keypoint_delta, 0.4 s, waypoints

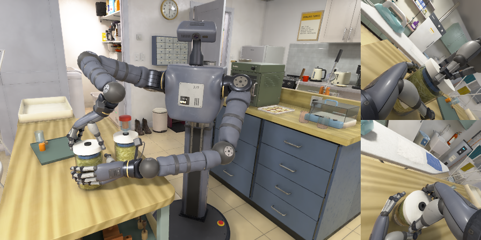R -321 345 726, 0 100 -2, -100 0 -1, 91, tips 13 -10 123, 21 95 126, 4 96 125, -13 92 122, -28 91 109. L -315 408 729, -81 6 58, 58 -2 81, 96, tips 15 20 118, 21 -114 120, 3 -114 121, -13 -115 117, -29 -112 97. Base. Camera 502, 1 31 95, 100 -4 0

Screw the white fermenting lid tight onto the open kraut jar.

R500500501505501501496501500t500496498i500504500m500504500r500504500l500503498 L539490474493500494501500500t501501500i500500500m500500501r500501500l500499499
